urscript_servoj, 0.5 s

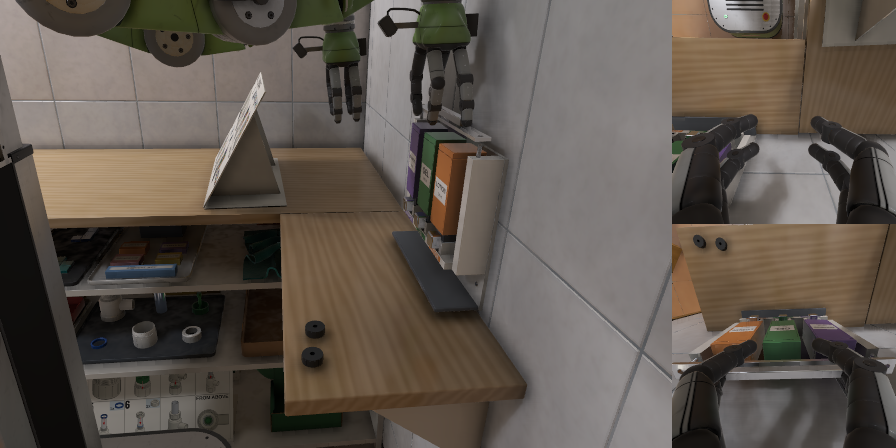R joints -23 27 47 43 115 152 50, 591 16 284, 6 -1 -100, 1 100 0, 60, tips 18 -37 146, 18 39 147, -18 75 145, -18 -77 145. L joints 8 -24 83 60 63 -150 -37, 482 251 240, 10 -1 -100, 1 100 0, 58, tips 18 37 146, 18 -37 146, -18 -37 146, -18 38 147. Torso joints 800. Base. Camera 344 -684 404, 12 91 -40, 99 -12 2
servoj([-0.4100, 0.4793, 0.8269, 0.7448, 2.0031, 2.6495, 0.8744]) # right
rq_move(133) # right
set_thumb([0.018, -0.037, 0.146]) # right
set_index([0.018, 0.039, 0.147]) # right
set_middle([-0.018, 0.075, 0.145]) # right
set_ring([-0.018, -0.077, 0.145]) # right
servoj([0.1422, -0.4186, 1.4435, 1.0512, 1.0943, -2.6114, -0.6441]) # left
rq_move(137) # left
set_thumb([0.018, 0.037, 0.146]) # left
set_index([0.018, -0.037, 0.146]) # left
set_middle([-0.018, -0.037, 0.146]) # left
set_ring([-0.018, 0.038, 0.147]) # left
set_torso([0.800])
set_base([0.000, 0.000, 0.0000])

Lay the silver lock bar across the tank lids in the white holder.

servoj([-0.4102, 0.4794, 0.8043, 0.7606, 2.0175, 2.6315, 0.8896]) # right
rq_move(132) # right
set_index([0.018, 0.040, 0.147]) # right
set_middle([-0.018, 0.061, 0.150]) # right
set_ring([-0.018, -0.063, 0.149]) # right
rq_move(138) # left
set_index([0.018, -0.038, 0.146]) # left
set_middle([-0.018, -0.038, 0.146]) # left
set_base([0.000, 0.000, -0.0001])
